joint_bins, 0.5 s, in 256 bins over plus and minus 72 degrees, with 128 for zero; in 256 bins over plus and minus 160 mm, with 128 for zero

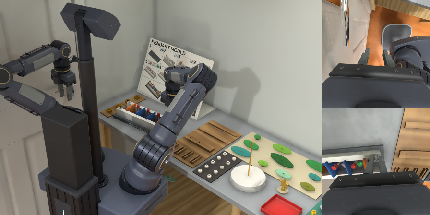R joints -4 49 32 88 -46 67 59, 484 -29 71, 0 0 -100, -9 -100 0, 14. L joints -21 -37 -21 125 -32 91 -1, 183 341 214, 0 0 -100, -9 -100 0, 40. Torso joints 476. Camera -1077 -991 1236, 71 47 -52, 55 -84 0

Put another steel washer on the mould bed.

127 126 126 140 127 120 135 0 128 128 128 128 128 128 128 94 128
